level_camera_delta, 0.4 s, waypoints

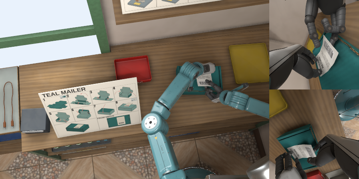R 343 1294 443, -48 32 81, -1 93 -37, 10, tips 15 29 125, 15 65 125, 6 44 74. L 336 1314 533, -1 91 41, -98 6 -16, 29, tips 15 -24 124, 21 -68 126, 4 -68 125. Base. Camera 2196, 0 95 31, 100 0 0

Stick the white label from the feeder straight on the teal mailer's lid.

R501499485500500500501t499500500i501499500m500500500 L498507500499500501505t501502501i501494501m500498500
